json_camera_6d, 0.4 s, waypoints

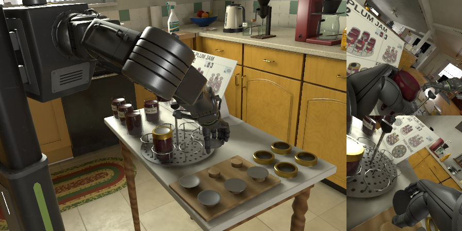R 118 90 912, 7 92 39, 45 -38 81, 52, tips 13 8 105, 18 73 105, 3 72 105, -11 68 103, -23 69 92. L -35 -108 1178, 17 53 -83, -99 12 -12, 53, tips 12 -4 104, 17 -69 105, 3 -70 105, -11 -73 102, -24 -74 91. Base. Camera 532, -7 -92 -39
{"right": {"position": [0.118, 0.090, 0.912], "rotation": [-0.891, -0.119, 0.439, 0.449, -0.378, 0.810], "gripper": 0.052, "thumb": [0.013, 0.008, 0.105], "index": [0.018, 0.073, 0.105], "middle": [0.003, 0.072, 0.105], "ring": [-0.011, 0.068, 0.103], "little": [-0.023, 0.069, 0.092]}, "left": {"position": [-0.035, -0.108, 1.178], "rotation": [-0.039, -0.840, -0.542, -0.985, 0.123, -0.119], "gripper": 0.053, "thumb": [0.012, -0.004, 0.104], "index": [0.017, -0.069, 0.105], "middle": [0.003, -0.070, 0.105], "ring": [-0.011, -0.073, 0.102], "little": [-0.024, -0.074, 0.091]}, "base": [0.000, 0.000, 0.000]}

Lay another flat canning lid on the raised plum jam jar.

{"right": {"position": [0.088, -0.022, 0.998], "rotation": [-0.892, -0.118, 0.437, 0.447, -0.380, 0.810], "gripper": 0.049, "thumb": [0.013, 0.010, 0.105], "index": [0.018, 0.072, 0.106], "middle": [0.003, 0.072, 0.105], "ring": [-0.011, 0.068, 0.103], "little": [-0.023, 0.069, 0.092]}, "left": {"position": [-0.035, -0.108, 1.178], "rotation": [-0.038, -0.837, -0.546, -0.985, 0.123, -0.120], "gripper": 0.039, "thumb": [0.013, -0.048, 0.094], "index": [0.017, -0.046, 0.100], "middle": [0.003, -0.057, 0.102], "ring": [-0.010, -0.065, 0.101], "little": [-0.021, -0.068, 0.092]}, "base": [0.000, 0.000, 0.000]}
